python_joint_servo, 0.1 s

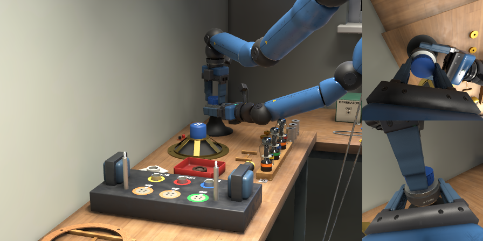R joints -37 26 44 -110 -36 -63, 683 88 88, 99 7 -9, 7 -100 0, 78. L joints -12 48 50 0 -98 106, 680 88 127, 0 0 -100, -100 -6 0, 55. Torso joints 736. Base. Camera -924 1567 643, 75 -61 -26, -64 -77 -2
right.servo_j([-0.648, 0.452, 0.775, -1.921, -0.624, -1.092])
right.gripper.move(0.078)
left.servo_j([-0.211, 0.835, 0.876, -0.005, -1.711, 1.841])
left.gripper.move(0.055)
torso.move(0.736)
base.move(0.000, 0.000, 0.000)

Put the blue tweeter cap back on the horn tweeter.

right.servo_j([-0.648, 0.451, 0.778, -1.918, -0.621, -1.096])
right.gripper.move(0.068)
left.servo_j([-0.212, 0.832, 0.880, -0.005, -1.710, 1.367])
left.gripper.move(0.045)
